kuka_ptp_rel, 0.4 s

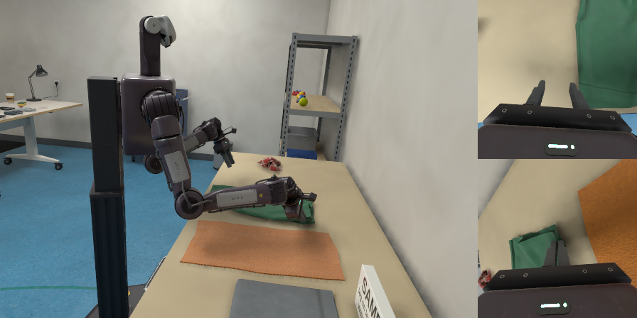R joints 12 16 4 87 -49 -49 89, 613 -235 833, 60 24 -77, -45 -69 -56, 3. L joints -4 -10 6 126 47 -102 -85, 448 234 910, 41 -26 -87, -53 -85 0, 48. Torso joints 745. Base. Camera -11 -1261 1417, 30 91 -29, 95 -30 6

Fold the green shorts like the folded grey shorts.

R: PTP_REL {A1 -0.38, A2 0.21, A3 0.27, A4 -0.16, A5 0.42, A6 0.37, A7 -0.17}
R: GRIP(9.7)
